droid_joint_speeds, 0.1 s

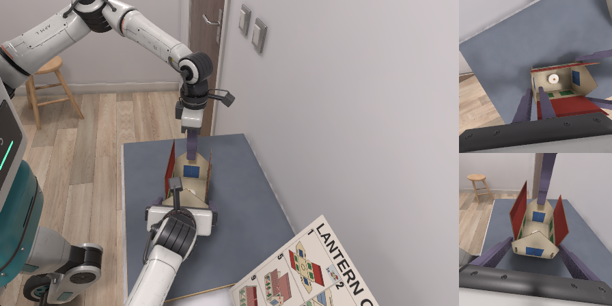R joints 84 46 -92 108 -77 38 -24, 484 -4 81, 18 75 -64, 97 -24 0, 121. L joints 122 22 -123 81 -57 78 32, 519 137 132, 0 0 -100, -25 -97 0, 18. Torso joints 249. Camera 412 -449 679, 26 70 -67, 96 -24 13

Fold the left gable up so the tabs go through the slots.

[0.00, 0.00, 0.00, 0.00, 0.00, 0.00, 0.00, 0.10, 0.10, -0.04, 0.09, -0.18, 0.09, 0.23, -0.08, 0.86, 0.000]
